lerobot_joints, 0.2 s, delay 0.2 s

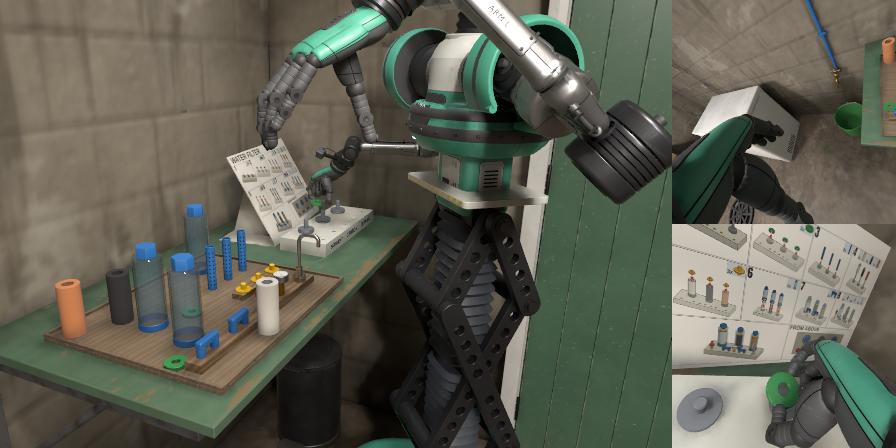R joints -49 14 45 122 21 -56 49, 185 -555 104, 16 7 -98, 40 -92 0, 24, tips 16 20 107, 17 73 107, 6 45 63, -10 44 56, -22 42 51. L joints 21 70 16 112 71 -96 15, 418 426 462, 0 0 -100, -100 0 0, 96, tips 15 12 123, 21 -106 124, 4 -106 125, -13 -107 122, -28 -104 102. Torso joints 434. Base. Camera 558 997 542, -26 -92 -30, -96 27 1
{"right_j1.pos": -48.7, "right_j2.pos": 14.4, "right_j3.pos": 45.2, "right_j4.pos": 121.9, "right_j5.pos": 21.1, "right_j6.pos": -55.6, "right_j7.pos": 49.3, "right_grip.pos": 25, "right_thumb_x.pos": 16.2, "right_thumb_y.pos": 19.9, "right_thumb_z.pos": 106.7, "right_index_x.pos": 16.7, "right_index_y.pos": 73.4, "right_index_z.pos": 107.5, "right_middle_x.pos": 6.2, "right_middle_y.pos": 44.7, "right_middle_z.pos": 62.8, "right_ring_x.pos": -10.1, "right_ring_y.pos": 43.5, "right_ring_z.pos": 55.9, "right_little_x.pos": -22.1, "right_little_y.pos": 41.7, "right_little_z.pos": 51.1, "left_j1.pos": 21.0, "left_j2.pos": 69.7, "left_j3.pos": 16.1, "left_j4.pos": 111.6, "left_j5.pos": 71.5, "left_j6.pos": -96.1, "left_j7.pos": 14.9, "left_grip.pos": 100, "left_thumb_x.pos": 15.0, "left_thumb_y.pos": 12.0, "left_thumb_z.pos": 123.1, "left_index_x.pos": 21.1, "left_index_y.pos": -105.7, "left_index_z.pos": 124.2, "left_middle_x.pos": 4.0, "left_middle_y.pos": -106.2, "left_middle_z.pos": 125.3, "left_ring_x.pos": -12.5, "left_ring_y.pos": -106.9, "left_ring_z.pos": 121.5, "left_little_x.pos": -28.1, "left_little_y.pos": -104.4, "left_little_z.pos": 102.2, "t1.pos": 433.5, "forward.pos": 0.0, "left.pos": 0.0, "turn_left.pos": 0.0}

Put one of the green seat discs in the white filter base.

{"right_j1.pos": -48.4, "right_j2.pos": 12.7, "right_j3.pos": 54.7, "right_j4.pos": 114.3, "right_j5.pos": 23.0, "right_j6.pos": -56.4, "right_j7.pos": 52.2, "right_grip.pos": 9, "right_thumb_x.pos": 16.2, "right_thumb_y.pos": 22.9, "right_thumb_z.pos": 105.2, "right_index_x.pos": 16.7, "right_index_y.pos": 70.8, "right_index_z.pos": 107.0, "right_middle_x.pos": 6.2, "right_middle_y.pos": 44.6, "right_middle_z.pos": 64.8, "right_ring_x.pos": -10.1, "right_ring_y.pos": 42.4, "right_ring_z.pos": 57.4, "right_little_x.pos": -21.1, "right_little_y.pos": 40.7, "right_little_z.pos": 53.1, "left_j1.pos": 21.1, "left_j2.pos": 69.7, "left_j3.pos": 16.1, "left_j4.pos": 111.6, "left_j5.pos": 71.5, "left_j6.pos": -96.1, "left_j7.pos": 14.9, "left_grip.pos": 100, "left_thumb_x.pos": 15.0, "left_thumb_y.pos": 12.0, "left_thumb_z.pos": 123.1, "left_index_x.pos": 21.1, "left_index_y.pos": -105.7, "left_index_z.pos": 124.2, "left_middle_x.pos": 4.0, "left_middle_y.pos": -106.2, "left_middle_z.pos": 125.3, "left_ring_x.pos": -12.5, "left_ring_y.pos": -106.9, "left_ring_z.pos": 121.5, "left_little_x.pos": -28.1, "left_little_y.pos": -104.4, "left_little_z.pos": 102.2, "t1.pos": 433.5, "forward.pos": 0.0, "left.pos": 0.1, "turn_left.pos": 0.0}
